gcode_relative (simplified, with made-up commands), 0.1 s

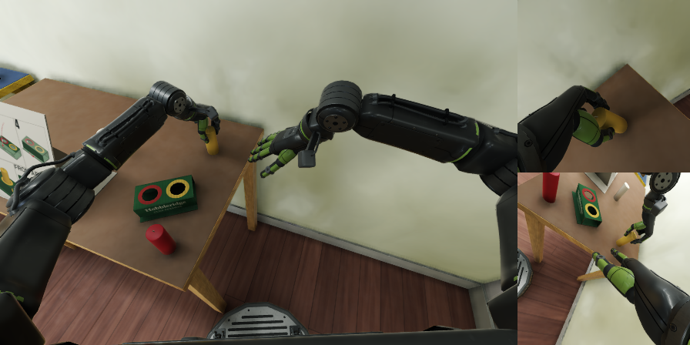R 444 -93 141, 0 -22 -98, 51 84 -19, 48, tips 69 88 87, 34 145 95, 6 155 100, -23 148 93, -49 123 83. L 650 137 79, 0 0 -100, -92 40 0, 33, tips 15 -22 124, 24 -68 125, 7 -70 126, -10 -41 62, -21 -39 56. Base. Camera 100 -3 574, 62 -2 -79, -3 -100 0

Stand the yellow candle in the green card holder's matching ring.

T2 G91 G1 X0.0 Y0.0 Z0.0 A0.0 B0.0 C0.0 S17.7
T2 M100 (middle) -0.5 0.8 -1.0
T2 M100 (ring) 0.1 0.1 -1.6
